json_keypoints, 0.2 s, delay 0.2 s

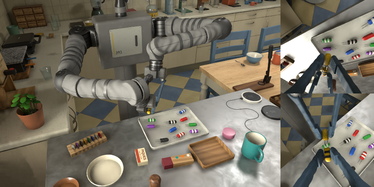R 498 -12 133, -50 37 -78, 56 83 3, 17. L 440 28 132, 28 -19 -94, 57 82 0, 17. Camera 1199 -258 710, -80 24 -55, 31 95 -4
{"right": {"points": [557.9, -56.7, 227.3, 487.6, -27.6, 132.7, 508.0, 2.7, 133.8]}, "left": {"points": [406.5, 51.8, 244.3, 450.7, 43.5, 131.6, 429.6, 13.5, 131.5]}}

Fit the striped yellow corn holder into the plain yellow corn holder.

{"right": {"points": [552.7, -53.0, 227.1, 486.9, -17.0, 132.9, 498.1, -0.4, 133.5]}, "left": {"points": [406.6, 52.1, 244.5, 446.0, 36.9, 131.7, 434.5, 20.5, 131.7]}}
